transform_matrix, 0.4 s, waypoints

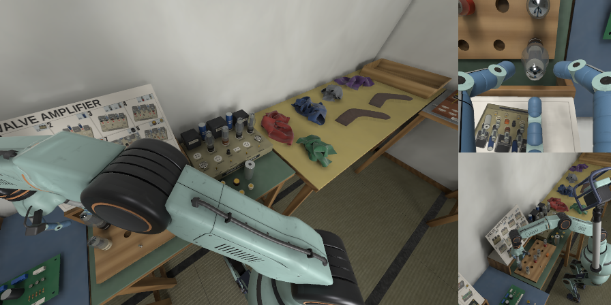R 416 475 163, 0 -1 -100, 48 88 -1, 50, tips 0 -33 146, 28 16 146, -28 17 146. Base. Camera 43 170 629, 55 -34 -77, -52 -85 0
matrix: -0.877 0.481 -0.005 0.416 0.481 0.877 -0.009 0.475 0.000 -0.011 -1.000 0.163; gripper: 0.050; thumb: 0.000 -0.033 0.146; index: 0.028 0.016 0.146; middle: -0.028 0.017 0.146
base: 0.000 0.000 0.000

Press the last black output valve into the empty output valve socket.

matrix: -0.877 0.481 -0.005 0.416 0.481 0.877 -0.008 0.475 0.000 -0.009 -1.000 0.144; gripper: 0.040; thumb: 0.000 -0.028 0.146; index: 0.024 0.014 0.146; middle: -0.024 0.014 0.146
